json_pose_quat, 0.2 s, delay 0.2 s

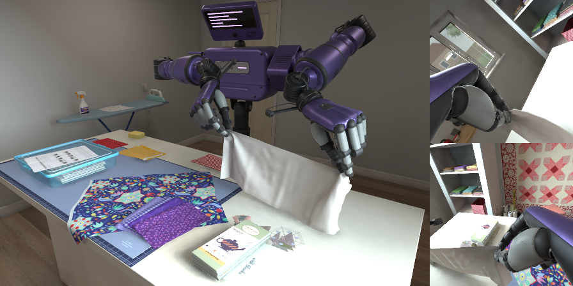R 806 452 268, 0 65 -76, 100 0 0, 0, tips 27 82 214, 28 106 217, 12 79 110, -17 75 98, -39 73 89. L 801 901 217, 0 42 -91, -53 -77 -36, 0, tips 25 -67 219, 30 -91 220, 11 -79 110, -18 -75 98, -39 -73 89. Camera 1711 1101 591, -74 -59 -32, -62 79 -2
{"right": {"position": [0.806, 0.452, 0.268], "rotation": [0.244, -0.663, -0.664, -0.244], "gripper": 0.000, "thumb": [0.027, 0.082, 0.214], "index": [0.028, 0.106, 0.217], "middle": [0.012, 0.079, 0.110], "ring": [-0.017, 0.075, 0.098], "little": [-0.039, 0.073, 0.089]}, "left": {"position": [0.801, 0.901, 0.217], "rotation": [0.206, -0.939, 0.270, 0.057], "gripper": 0.000, "thumb": [0.025, -0.067, 0.219], "index": [0.030, -0.091, 0.220], "middle": [0.011, -0.079, 0.110], "ring": [-0.018, -0.075, 0.098], "little": [-0.039, -0.073, 0.089]}}

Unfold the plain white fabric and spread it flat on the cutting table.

{"right": {"position": [0.817, 0.498, 0.285], "rotation": [0.303, -0.637, -0.639, -0.307], "thumb": [0.030, 0.100, 0.206], "index": [0.031, 0.087, 0.210], "ring": [-0.018, 0.076, 0.097], "little": [-0.038, 0.073, 0.089]}, "left": {"position": [0.817, 0.952, 0.255], "rotation": [0.207, -0.939, 0.269, 0.056], "thumb": [0.029, -0.101, 0.206], "index": [0.035, -0.058, 0.206], "middle": [0.011, -0.078, 0.110], "ring": [-0.018, -0.075, 0.097], "little": [-0.038, -0.073, 0.089]}}
